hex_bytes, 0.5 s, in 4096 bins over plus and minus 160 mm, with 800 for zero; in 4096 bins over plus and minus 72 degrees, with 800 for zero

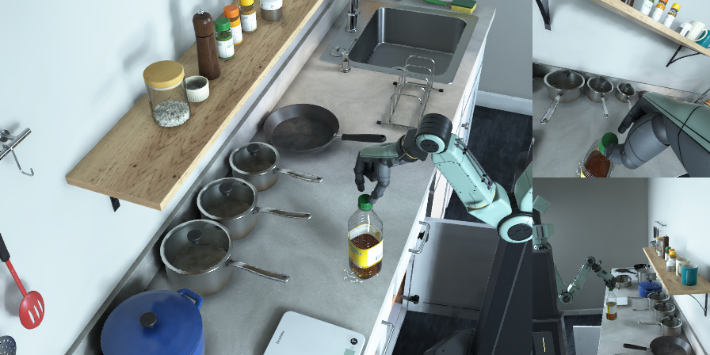R 182 1139 1185, -18 97 -14, -56 2 83, 17, tips 30 31 150, 20 81 150, 8 52 89, -13 48 80. Camera 1429, -4 67 74, 100 6 0

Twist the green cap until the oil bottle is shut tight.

81F807708805801800C1D7C78117E47FB8187FC800800800800800800
